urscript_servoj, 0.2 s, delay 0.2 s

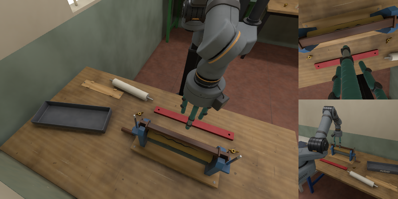R joints 42 -59 42 81 -18 67 -32, 591 19 223, 0 0 -100, 50 -86 0, 62. Torso joints 826. Base. Camera 893 -3 690, -54 -27 -80, -41 91 -2
servoj([0.7410, -1.0314, 0.7304, 1.4073, -0.3164, 1.1753, -0.5623])
rq_move(131)
set_torso([0.826])
set_base([0.000, 0.000, 0.0000])

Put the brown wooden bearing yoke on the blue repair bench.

servoj([0.5400, -0.7325, 0.8377, 1.0919, -0.4099, 1.4270, -0.7432])
